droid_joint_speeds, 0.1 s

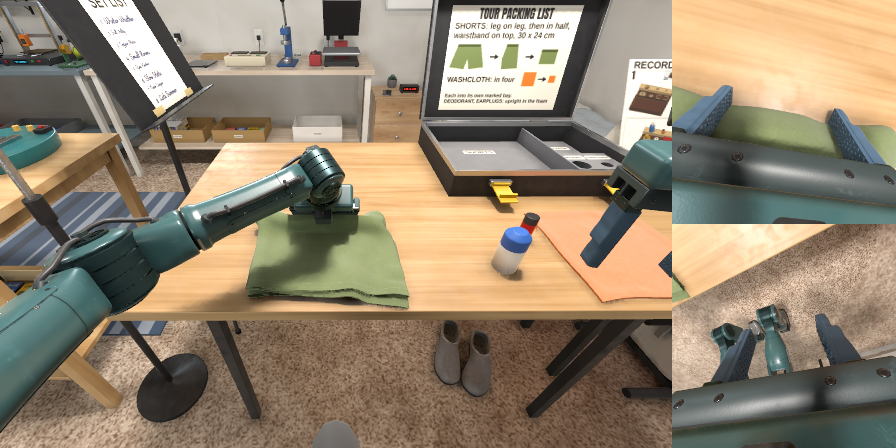R joints 93 73 -62 120 -72 115 -118, 340 -320 965, 0 1 -100, -18 -98 -1, 68. L joints 73 10 -73 70 40 -77 57, 647 23 797, 57 -1 -82, -1 -100 0, 110. Torso joints 247. Base. Head 0 38. Camera 116 0 1188, 79 0 -62, 0 -100 0

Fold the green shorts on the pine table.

[0.00, 0.00, 0.00, 0.00, 0.00, -0.01, 0.00, 0.38, 0.03, 0.10, -0.13, 0.21, 0.06, -0.03, 0.17, 0.00, 0.002, 0.000, 0.000, 0.00, 0.00, 0.00]
